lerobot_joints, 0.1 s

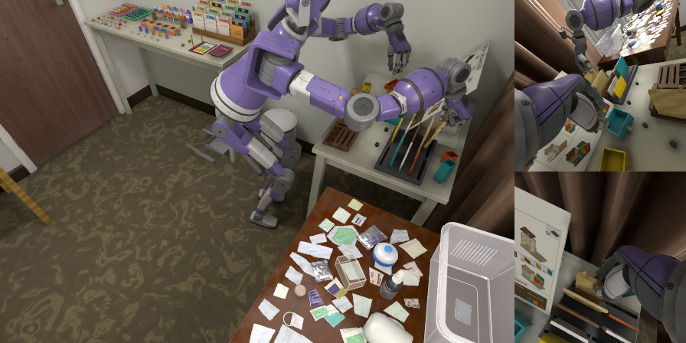R joints 109 23 -57 68 57 -85 55, 679 -98 920, -17 32 -93, 94 -22 -25, 5, tips 15 36 124, 24 56 125, 6 56 125, -10 41 58. L joints 81 54 -28 114 89 -76 -15, 501 162 953, 9 -15 -98, -49 85 -17, 20, tips 16 -29 124, 23 -64 126, 7 -64 125, -10 -40 66. Torso joints 330. Base. Camera 295 -1087 1590, -21 64 -74, 96 28 -3
{"right_j1.pos": 108.9, "right_j2.pos": 23.3, "right_j3.pos": -56.6, "right_j4.pos": 68.0, "right_j5.pos": 57.1, "right_j6.pos": -84.8, "right_j7.pos": 55.5, "right_grip.pos": 6, "right_thumb_x.pos": 15.4, "right_thumb_y.pos": 35.8, "right_thumb_z.pos": 123.9, "right_index_x.pos": 23.6, "right_index_y.pos": 56.4, "right_index_z.pos": 125.2, "right_middle_x.pos": 6.3, "right_middle_y.pos": 56.1, "right_middle_z.pos": 124.9, "right_ring_x.pos": -9.9, "right_ring_y.pos": 41.0, "right_ring_z.pos": 57.8, "left_j1.pos": 80.7, "left_j2.pos": 54.1, "left_j3.pos": -28.2, "left_j4.pos": 114.2, "left_j5.pos": 88.8, "left_j6.pos": -76.0, "left_j7.pos": -14.9, "left_grip.pos": 21, "left_thumb_x.pos": 15.5, "left_thumb_y.pos": -28.8, "left_thumb_z.pos": 124.4, "left_index_x.pos": 23.2, "left_index_y.pos": -64.0, "left_index_z.pos": 125.7, "left_middle_x.pos": 6.8, "left_middle_y.pos": -64.4, "left_middle_z.pos": 124.9, "left_ring_x.pos": -10.0, "left_ring_y.pos": -40.2, "left_ring_z.pos": 65.7, "t1.pos": 330.2, "forward.pos": 0.0, "left.pos": 0.0, "turn_left.pos": 0.0}

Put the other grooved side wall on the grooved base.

{"right_j1.pos": 110.3, "right_j2.pos": 22.8, "right_j3.pos": -56.1, "right_j4.pos": 65.9, "right_j5.pos": 57.8, "right_j6.pos": -85.0, "right_j7.pos": 53.0, "right_grip.pos": 0, "right_thumb_x.pos": 16.6, "right_thumb_y.pos": 49.5, "right_thumb_z.pos": 119.5, "right_index_x.pos": 22.0, "right_index_y.pos": 49.4, "right_index_z.pos": 122.4, "right_middle_x.pos": 5.6, "right_middle_y.pos": 48.6, "right_middle_z.pos": 121.6, "right_ring_x.pos": -9.8, "right_ring_y.pos": 41.4, "right_ring_z.pos": 56.9, "left_j1.pos": 80.7, "left_j2.pos": 54.1, "left_j3.pos": -28.2, "left_j4.pos": 114.2, "left_j5.pos": 88.8, "left_j6.pos": -75.9, "left_j7.pos": -14.9, "left_grip.pos": 21, "left_thumb_x.pos": 15.7, "left_thumb_y.pos": -29.4, "left_thumb_z.pos": 124.4, "left_index_x.pos": 23.2, "left_index_y.pos": -64.1, "left_index_z.pos": 125.6, "left_middle_x.pos": 6.8, "left_middle_y.pos": -64.5, "left_middle_z.pos": 124.9, "left_ring_x.pos": -10.0, "left_ring_y.pos": -40.3, "left_ring_z.pos": 65.6, "t1.pos": 330.3, "forward.pos": -0.2, "left.pos": -0.2, "turn_left.pos": 0.0}
